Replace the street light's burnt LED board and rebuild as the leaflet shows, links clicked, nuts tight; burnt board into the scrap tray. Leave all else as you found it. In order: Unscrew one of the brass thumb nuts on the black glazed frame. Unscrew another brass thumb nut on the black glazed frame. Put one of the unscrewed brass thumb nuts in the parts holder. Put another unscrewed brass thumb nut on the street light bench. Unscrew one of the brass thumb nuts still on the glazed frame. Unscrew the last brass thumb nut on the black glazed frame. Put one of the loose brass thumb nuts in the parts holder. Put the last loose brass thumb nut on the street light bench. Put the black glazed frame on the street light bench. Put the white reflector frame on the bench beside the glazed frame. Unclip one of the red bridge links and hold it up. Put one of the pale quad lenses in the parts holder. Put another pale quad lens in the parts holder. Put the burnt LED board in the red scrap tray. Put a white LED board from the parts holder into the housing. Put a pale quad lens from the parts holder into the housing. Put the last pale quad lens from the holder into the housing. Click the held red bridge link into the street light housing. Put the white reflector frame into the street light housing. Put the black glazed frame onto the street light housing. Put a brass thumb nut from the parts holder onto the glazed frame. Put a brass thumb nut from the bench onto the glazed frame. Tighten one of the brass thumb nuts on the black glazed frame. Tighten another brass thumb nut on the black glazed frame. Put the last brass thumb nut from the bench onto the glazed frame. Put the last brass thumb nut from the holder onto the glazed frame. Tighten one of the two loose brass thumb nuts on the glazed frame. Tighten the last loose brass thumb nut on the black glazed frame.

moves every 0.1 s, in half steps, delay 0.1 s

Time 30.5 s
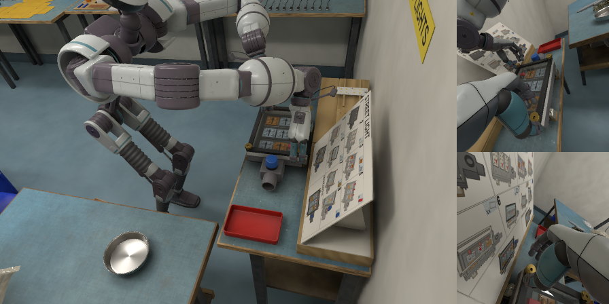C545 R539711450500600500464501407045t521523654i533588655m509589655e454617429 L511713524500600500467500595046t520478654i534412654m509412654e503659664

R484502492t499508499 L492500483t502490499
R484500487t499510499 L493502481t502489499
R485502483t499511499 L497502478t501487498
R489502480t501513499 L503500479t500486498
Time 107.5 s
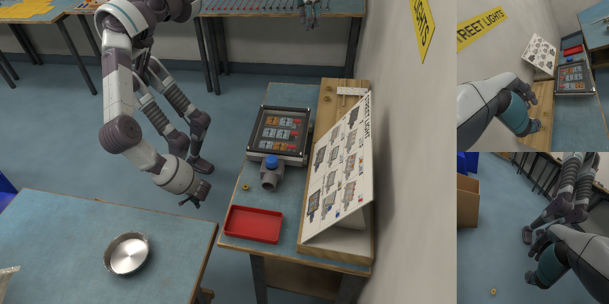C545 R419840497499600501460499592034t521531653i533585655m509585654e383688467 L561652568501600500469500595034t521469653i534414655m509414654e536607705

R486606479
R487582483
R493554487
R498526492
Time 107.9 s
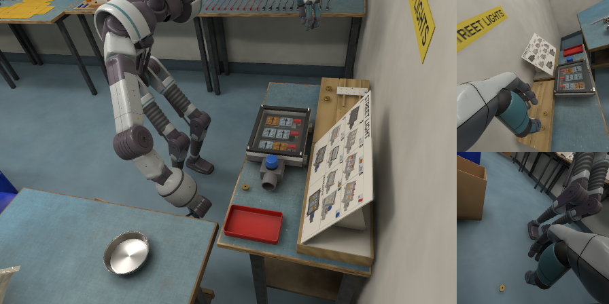C545 R415863493499600501460499592034t521531653i533585655m509585654e385708478 L561652568501600500469500595034t521469653i534414655m509414654e536607705

R500510498
R501500498
hold
hold
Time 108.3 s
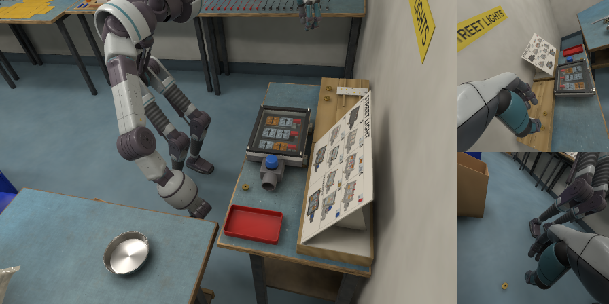C545 R415866492500600500460500592034t521531653i533585655m509585654e386711480 L561652568501600500469500595034t521469653i534414655m509414654e536607705

hold
R500502500 L500504500e502510501
R498510500e494512500 L500512500e510536498
R497520503e488526501 L502522500e517564496
R497530503e486536501 L502532500500500502500e519578495
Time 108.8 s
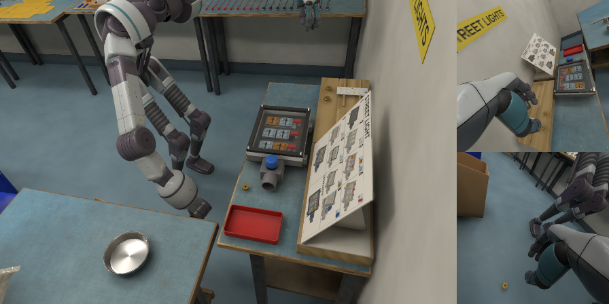C545 R415867492500600500460500592034t521531653i533585655m509585654e385712480 L561653568501600500469500595034t521469653i534414655m509414654e537610705

R499538502e488544501 L502540500e519584493
R499546502e491552504 L500548500e517588494
R500550500e494554508 L500552500e515586494
R502546500500500500500e497548505 L500546500e513574495
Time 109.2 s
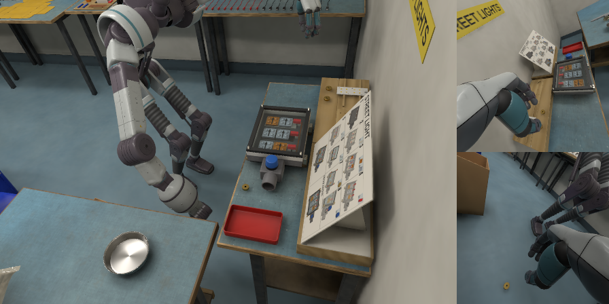C545 R414875492500600500460500592034t521531653i533585655m509585654e383721481 L561661568500600500469500595034t521469653i534414655m509414654e541628704

R500542500e496544499 L500542500e511566495
R500538500e493542496 L500540500e511564493
R498540500e493542498 L500542500e511566493
R500540500e495542497 L500542500e509562494
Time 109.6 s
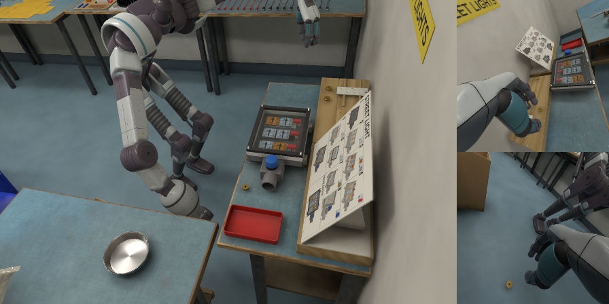C545 R414884492499600500460499592034t521531653i533585655m509585654e382731481 L562671568500600500469500595034t521469653i534414655m509414654e543643703

R500542502e496544499 L500544500e509562494
R500540500e495542497 L500542500e509560494
R500540500e497542497 L500540500e508558492
R500540500e497542495 L502538500e510558491
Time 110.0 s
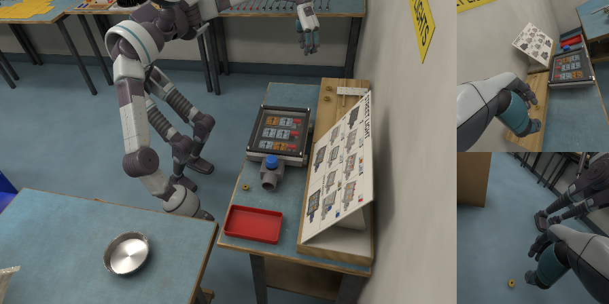C545 R414893493499600500460500592034t521531653i533585655m509585654e381740481 L561680568500600500469500595034t521469653i534414655m509414654e545656702

R500542500e495544497 L502544500e510562491
R500542500e495544497 L500542500e510562491
R500540500e497542495 L500542500e510560491
R500538500e496540493 L500538500e510558491
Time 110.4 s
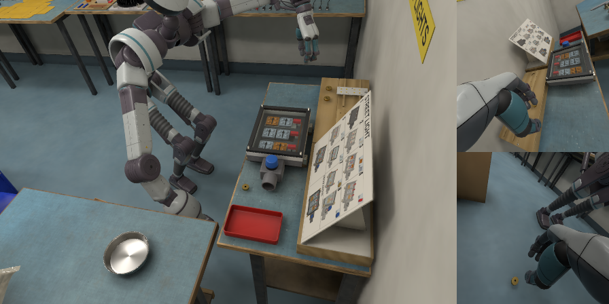C545 R414902492499600500460500592034t521531653i533585655m509585654e380749481 L562689568500600500469500595034t521469653i534414655m509414654e547669701

R501538498e494540491 L500538500e510556491
R502540500e494544493 L500540500e510560491
R500542502e494546493 L500542500e512564489
R500542500e494544491 L500542500e512564489
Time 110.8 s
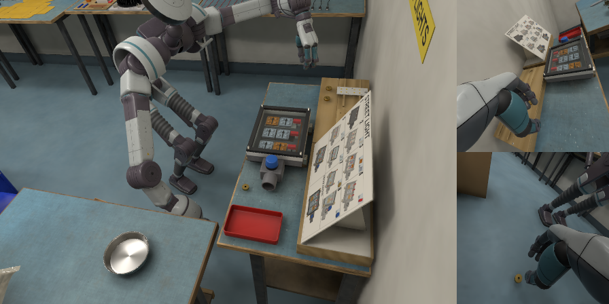C545 R414909492499600500460500592034t521531653i533585655m509585654e379758479 L562696568501600500469500595034t521469653i534414655m509414654e549682700

R500542498e494546491 L500542500e512566489
R500542498e492544492 L500542500e511566487
R500542500e492546492 L500542500e513566486
R502542501e492548492 L500542500e513570484
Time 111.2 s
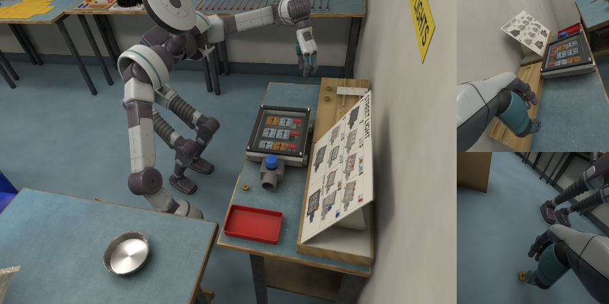C545 R414918492499600500460500592034t521531653i533585655m509585654e378767477 L562704568500600500469500595034t521469653i534414655m509414654e551696698

R502540500e490546492 L498540500e514572482
R503532497e485540489 L498532500e514568480
R503522497e482532486 L498520500e515560478
R504514499e484522492 L498512500e511546479
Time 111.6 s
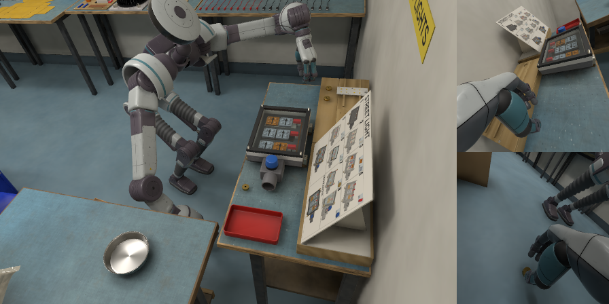C545 R415927492499600500460500592034t521531653i533585655m509585654e376777476 L562713568500600500469500595034t521469653i534414655m509414654e554710695

R502506500500500498500e490510500 L498504500e505526486
Le500508494
hold
hold
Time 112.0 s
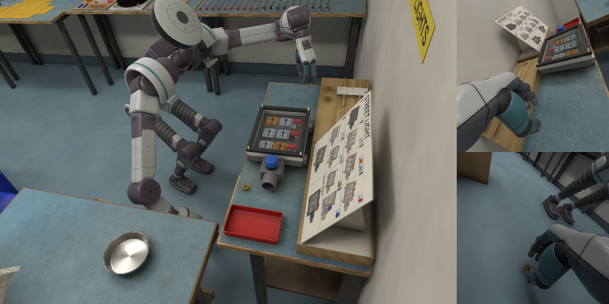C545 R415928492500600500460500592034t521531653i533585655m509585654e373779475 L561714568500600500469500595034t521469653i534414655m509414654e555717692

hold
R505514503t500498500i500502500m500502500
R508528506t500496500i500504500m500504500
R506530509500500502500
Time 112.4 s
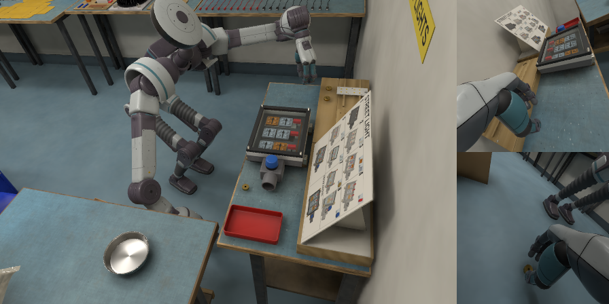C545 R415929492500600500460500592034t521531653i533585655m509586654e374780475 L561715568500600500469500595034t521469653i534414655m509414654e555717691

R503524505 L502502500
R500518500
R500518500
R500518500
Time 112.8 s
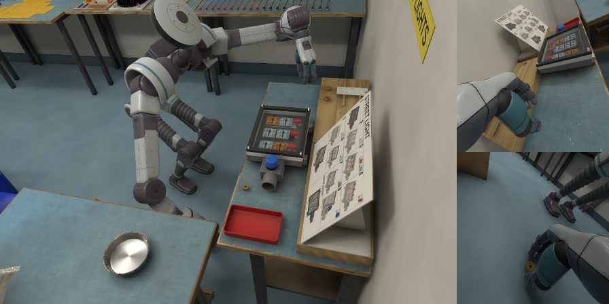C545 R416935493499600500460500592041t521527653i533589655m509589654e378785479 L561715568500600500469500595034t521469653i534414655m509414654e555717691

R500518500
R498516500
hold
Rt500498501
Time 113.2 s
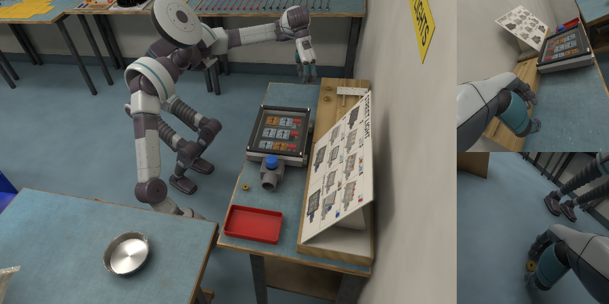C545 R417936493499600500460500592041t521528653i533589655m509589654e379786480 L561715568500600500469500595034t521469653i534414655m509414654e555717692

hold
Rt500501501i500498500m500499501
R498510500t500505500i500495500m500495500
R498506500
R499502496t500506500i500494500m500494500
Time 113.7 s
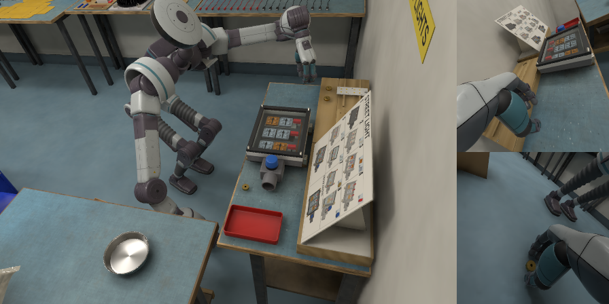C545 R417936493500600499460501592040t521528654i533588655m509589655e378785480 L561715568500600500469500595034t521469653i534414655m509414654e555717692

R499500494t500506500i500494500m500495500
Rt500506500i500494500m500495500
Rt501506500i500494500m500495500
Rt501506500i500494500m500495500
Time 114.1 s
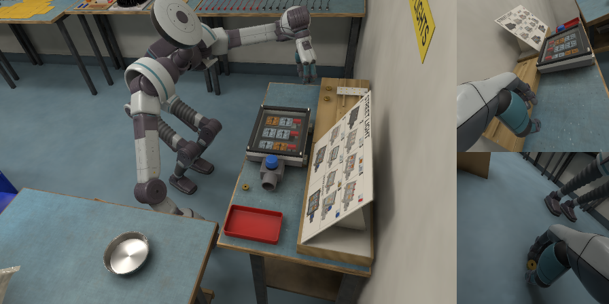C545 R416936492500600500460500592028t521533654i533581655m509582655e378785479 L561715568500600500469500595034t521469653i534414655m509414654e555717691

Rt500506500i500494500m500495500
Rt500507500i500494500m500495500
Rt500502499i500499499m500495500
R500500500m500495500
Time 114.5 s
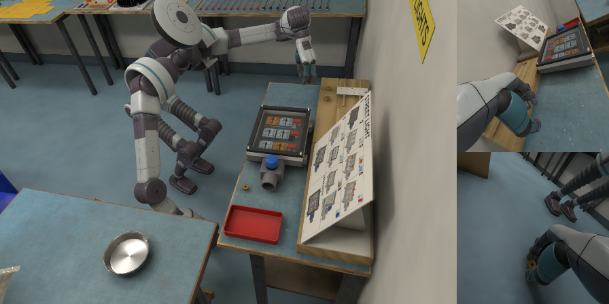C545 R416936492500600500460500592019t521536654i534575655m509576655e378785479 L561715568500600500469500595034t521469653i534414655m509414654e555717691

R500488500t501512497i499494498m500497498
R500472498t502520495i499490498m500495497
R500462498t502521495m500495497
R500462500t501518495i498490497m500493497
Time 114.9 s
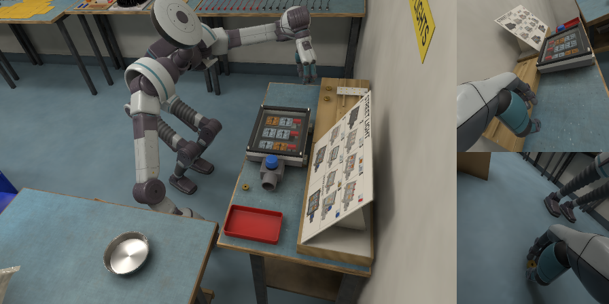C545 R416934492500600500460500591017t521537654i534575655m509574655e377783478 L561715568500600500469500595034t521469653i534414655m509414654e555717691

R500466500
R502470500
R500480500
hold
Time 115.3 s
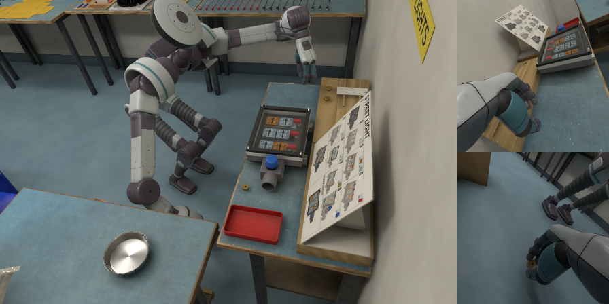C545 R416926492500600499460500591015t521539654i534574655m509575655e373778474 L561715568500600500469500595034t521469653i534414655m509414654e555717692

hold
L500500500
hold
R502494500 L498494500
R502486500e495490505 L498484500500500498500e498502490
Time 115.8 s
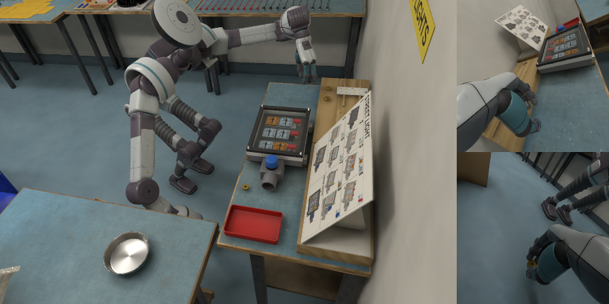C545 R416925492500600500460500592015t521539654i534574655m509575655e372777473 L561715568500600500469500595034t521469653i534414655m509414654e555717692

R501474498e492480510 L498472500e497496486
R501466498e491472515 L499464502e493484489
R503458497500500498500e491466513 L499456502e493474489
R502452500e488458511 L500450500e493468487
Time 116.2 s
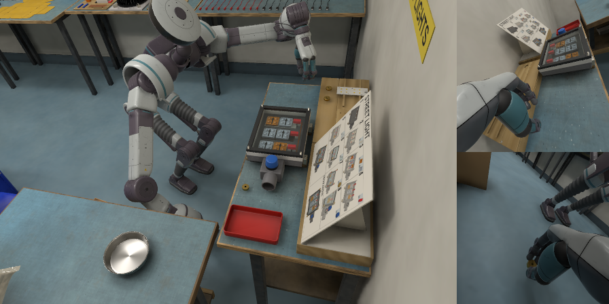C545 R417919491500600500460500592015t521539654i534574655m509575655e371773475 L561709568501600500469501595034t521469653i534414655m509414654e554715689

R502448500e490456511 L500448500e493464487
R500452502e493458512 L500452500e492462492
R500456502e497462513 L500458500e491462496
R502458500e499462513 L500458500e491462496
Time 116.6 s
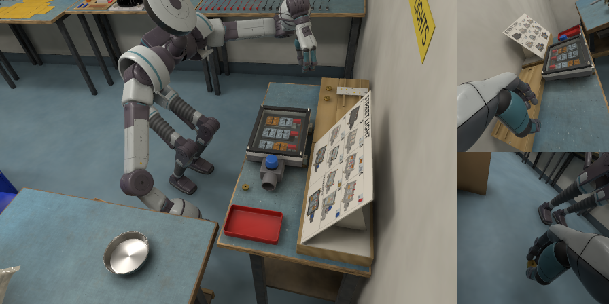C545 R417909491500600500460500592015t521539654i534574655m509575655e369764477 L561698568501600500469501595034t521469653i534414655m509414654e553708687

R500458498t502516495m499492496e499462513 L500458500e491462496
R498458500e497460511 L500456500e491462496
R500456500e496460509 L500456500e493462496
R502458500e498462509 L500458500e493464496
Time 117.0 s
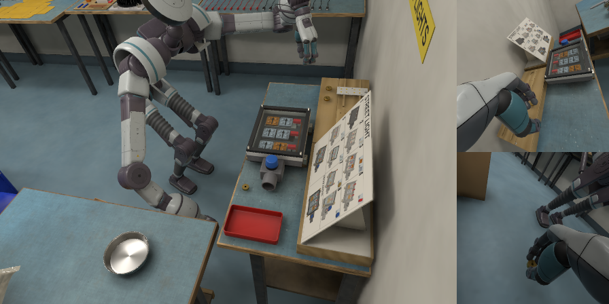C545 R417900491500600500460500592015t521539654i534574655m509574654e368756479 L561689568501600500469501595034t521469653i534414655m509414654e551700686

R500462500e499464511 L500462498e493464498
R500460500e498462509 L500460500e493462498
R500458500e498462507 L500460500e493464498
R500456500e496462507 L502456500e495464495
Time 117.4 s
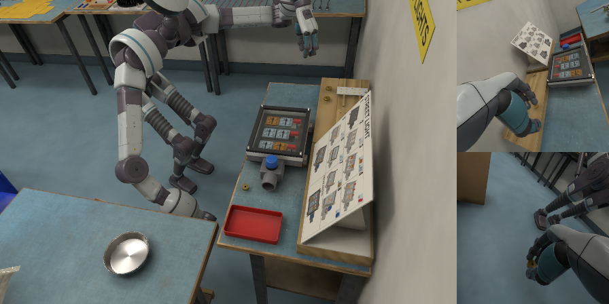C545 R417891491500600500460500592015t521539653i534574655m509574654e368748481 L561681568501600500469500595034t521469653i534414655m509414654e549692685

R500460502e498464509 L502460500e493464496
R500460500e498462507 L500460500e493464498
R500458500e497462505 L500460500e495464495
R498458499e495460505 L500458500e495464495
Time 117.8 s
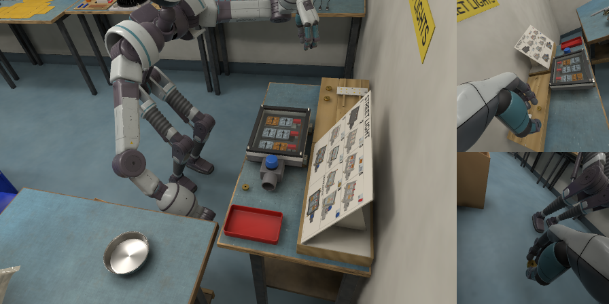C545 R418882491500600500460500592015t521539653i534574655m509574654e367740483 L561672568501600500469501595034t521469653i534414655m509414654e548684685

R500456500e497460505 L500456500e495464495
R500456500e497460505 L500456500e495464495
R500458502e497462505 L500458500e495464495
R499460502e498464507 L500460500e495466495
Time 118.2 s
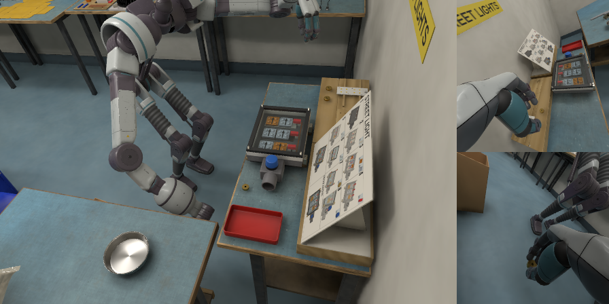C545 R417874491500600500460501592015t521539653i534574655m509574654e366732484 L561664568501600500469501595034t521469653i534414655m509414654e547676683

R498458500e496462507 L501460498e494466493
R500460500e498462509 L501460498e494466493
R499468502e503468512 L500470500e493470498
R497478503e501480512 L500480500e493482498
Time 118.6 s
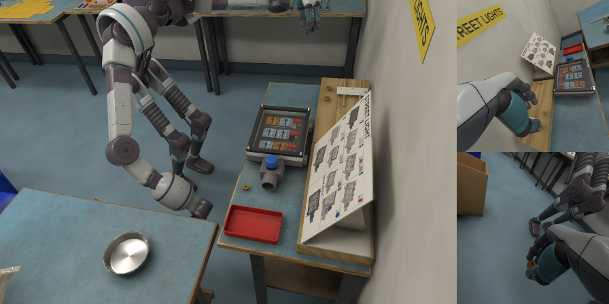C545 R417864491501600500460501592015t521539653i534574655m509574654e366724485 L561654568501600500469501595034t521469653i534414655m509414654e546669682

R496486501e498490507 Le497494495
R497496503500500502500e497500503 L500500500500500502500
hold
hold
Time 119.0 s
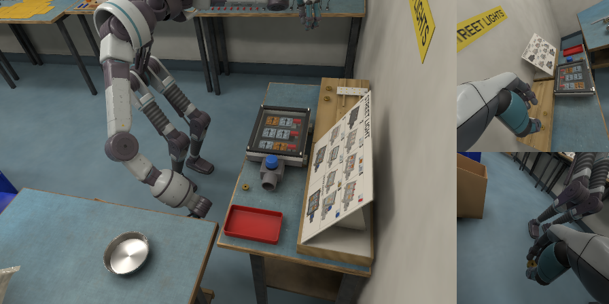C545 R416862492500600500460500592015t521539653i534574655m509574654e366721487 L561652568501600500469500595034t521469653i534414655m509414654e545667681

hold
L500496500
R500490502500498500500
R503466505
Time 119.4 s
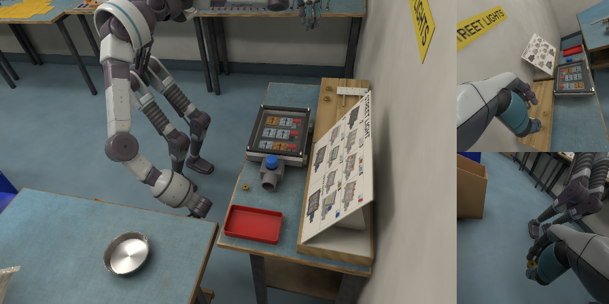C545 R416861492499600500460500592015t521539653i534574655m509574654e366721487 L561652568500600500469500595034t521469653i534414655m509414654e545667681

R507436511500496500500
R510406514500494500500t501518495i498489496
R511388518502494500500t502520494i498488496m500492496
R513376519502494500500t502522494i498487496m500491496
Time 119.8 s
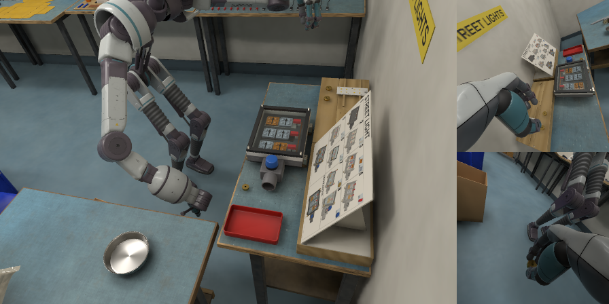C545 R418849494500600499457500590015t521539654i534574655m509574654e360714482 L561652568500600500469500595034t521469653i534414655m509414654e545667681

R514374523502494500500t502523493m500490496 L500500500
R516372523502494500500
R514372521502494501500
R514372521502492501500e479440472
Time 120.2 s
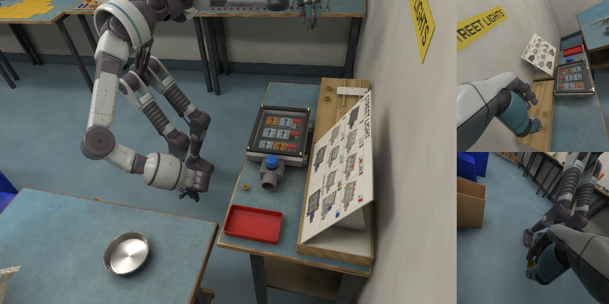C545 R421823498501600499453501588015t521539654i535573655m509574654e351700474 L561652568500600500469500595034t521469653i534414655m509414654e545667681

R514372521502492501500e484442475
R515372521502494501500
R517372518502494501500
R518372516502494501500
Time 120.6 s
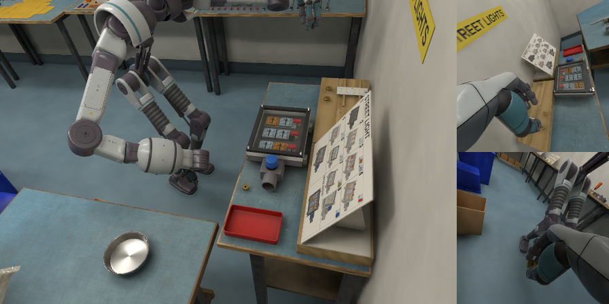C545 R423796503501600499448501586014t521539654i535573655m509574654e346688469 L561652568500600500469500595034t521469653i534414655m509414654e545667681

R518372514502488501500
R522372513502478501500
R523372511500464500500e529468485
R526372506500448502500e549474484
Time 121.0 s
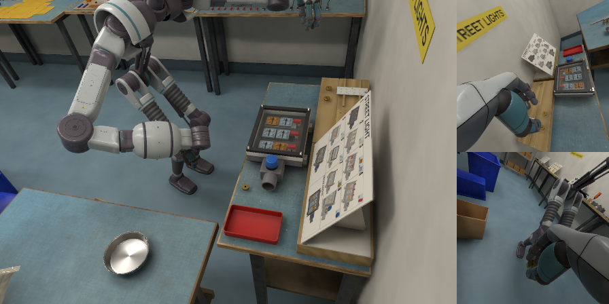C545 R427769506501600499440501580014t521539654i535573655m509574654e345679466 L561652568500600500469500595034t521469653i534414655m509414654e545667681

R528372503500438502500e562478485
R531374501500434502500t504523493i496487495
R529384499500438502500
R522410499500452502500
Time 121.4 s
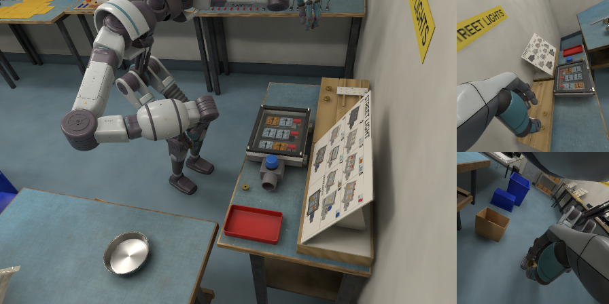C545 R432742507502600500413502550015t521539654i535573655m509574654e355674463 L561652568500600500469500595034t521469653i534414655m509414654e545667681

R518432498500464502500e547462488 L500500500
R516442498499468502500e546436485
R518440498499470502500e548418484
R518442498500468502500e547414488 L500508498
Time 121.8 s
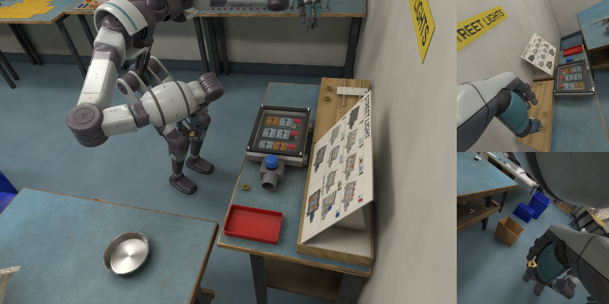C545 R436726507501600500402501522015t521539654i534574655m509574654e364665460 L561652568501600500469500595034t521469653i534414655m509414654e545667681

R519442495500466502500e541410490 L499520496
R521442493500466500500e540412496 L499522494
R521442493500466500500e535412500 L498524492
R526446489500454500500e536408503 L498528490
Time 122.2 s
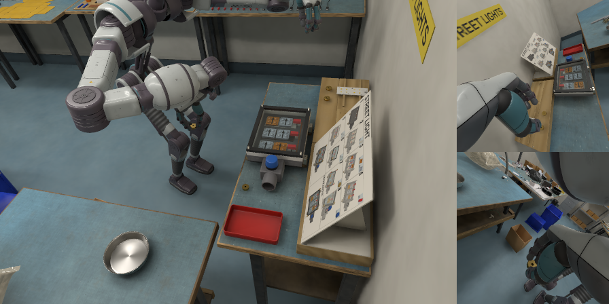C545 R440714506501600500400501497015t521539654i534574655m509574654e372647458 L561655567501600500469500595034t521469653i534414655m509414654e545669681

R535454483500436500500e541406506 L499534488
R540462480500424500500e533414510 L499542488
R542470477498410500500e521442509 L499552486
R545474474498396499500e497464505 L498548484
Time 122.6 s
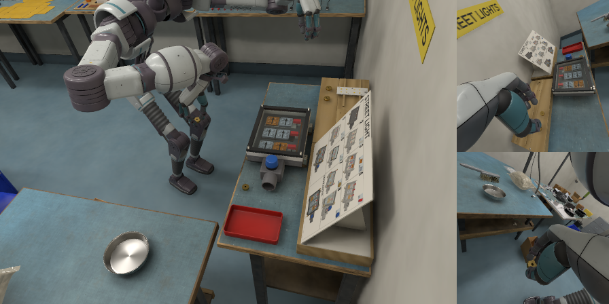C545 R445705503501600501407501463015t521539654i534574655m509574654e380628459 L561661565500600500469500595034t521469653i534414655m509414654e544673681

R545486472500392498500e471478501 L496552484
R546494470500394498500e450490498 L496554484
R550496467499394496500e429504497 L498550484
R553496464499394496500e408510496 L498548484
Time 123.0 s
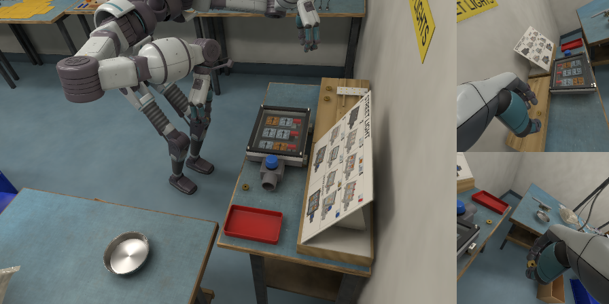C545 R456700497499600501465501406015t522539654i534574655m509574654e375623460 L560673562500600500469500595034t521469653i534414655m509414654e542678682

R551500465499396496500e394518497 L496552484
R549502465501398496500e391530502 L496552484
R549498465500400494500e392530506 L501544485
R545498466500404494500t502523493i498487495e405528509 L499548486500502500500
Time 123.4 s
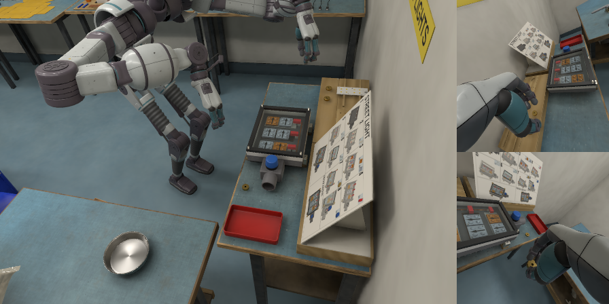C545 R466700490498600500538501408015t522539654i534574655m509574654e358625460 L560683558500600500469500595034t521469653i534414655m509414654e541683682

R540500471502416493500e428524510 L499548486
R535500475502432493500e452520508 L499546488
R524500482503454495500e472512505 L500536490
R512498491501478496500 L500518494
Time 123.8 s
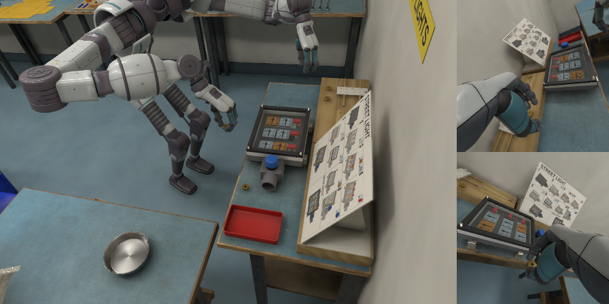C545 R475700483499600499584501446015t521539654i534573655m509574654e344629461 L559693556500600500470500595034t521469653i534414655m509414654e539688682

hold
hold
hold
R500502500
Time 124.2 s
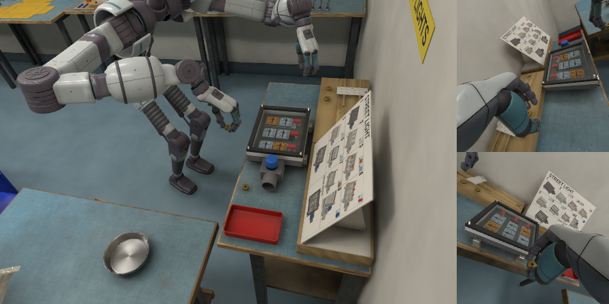C545 R476700482500600499589499455015t521539654i534573655m509574654e343629461 L559695555500600500470500595034t521469653i534414655m509414654e538689682

hold
R500504500502500500500
R500502502
hold
